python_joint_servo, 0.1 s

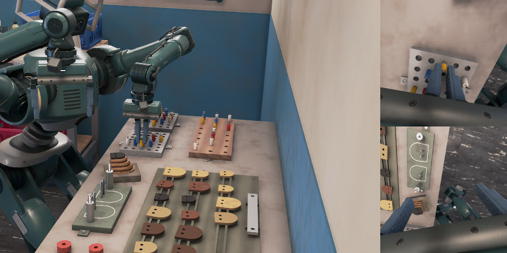R joints 151 60 -122 86 -63 114 -112, 397 -398 247, 0 0 -100, -71 -71 0, 110. L joints 116 12 -103 102 114 -79 18, 368 -20 54, -1 0 -100, -92 -39 1, 10. Torso joints 257. Base. Camera 1211 -1290 640, -44 83 -33, 88 48 4
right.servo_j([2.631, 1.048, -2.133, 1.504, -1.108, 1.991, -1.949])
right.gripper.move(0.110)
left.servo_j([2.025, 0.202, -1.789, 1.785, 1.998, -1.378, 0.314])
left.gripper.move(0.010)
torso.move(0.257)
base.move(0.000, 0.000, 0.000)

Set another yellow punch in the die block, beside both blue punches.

left.servo_j([2.017, 0.202, -1.795, 1.789, 1.988, -1.370, 0.319])
left.gripper.move(0.007)
